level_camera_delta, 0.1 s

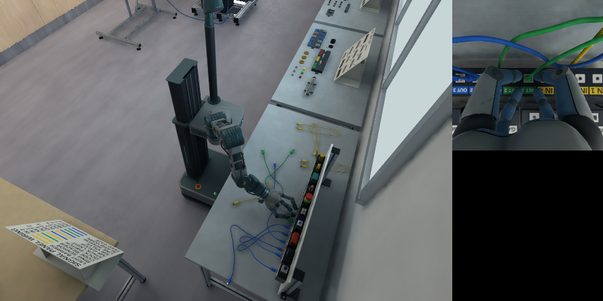R 321 1309 567, 80 46 -39, 60 -63 50, 38, tips 0 -28 158, 28 0 158, 0 29 159, -29 0 159. Base. Camera 1385, -1 81 59, 100 1 0

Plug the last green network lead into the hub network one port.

R488494507500500500503t500499500i499500500m500501500r500500499 B500500500
